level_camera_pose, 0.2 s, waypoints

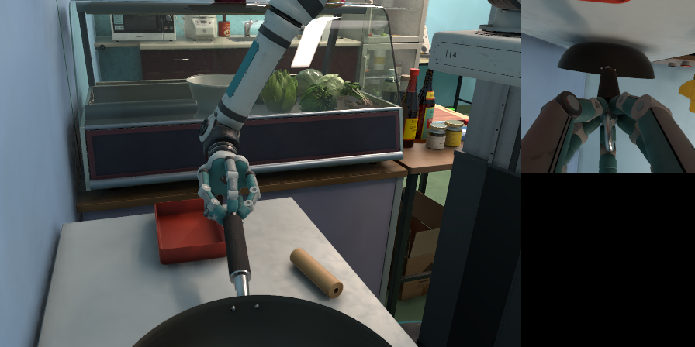R -44 357 681, 15 26 -95, 70 -71 -8, 17, tips 0 -15 146, 14 -4 148, 10 14 147, -11 14 147, -15 -5 148. Base. Camera 480, 1 38 92, 100 -2 0
R489589420515526405570429492017t500500500i500500500m500500500r500500500l500500500 B500500500

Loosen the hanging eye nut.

R489589420515526405583445498002t500504500i499500499m500500499r500500499l501500498
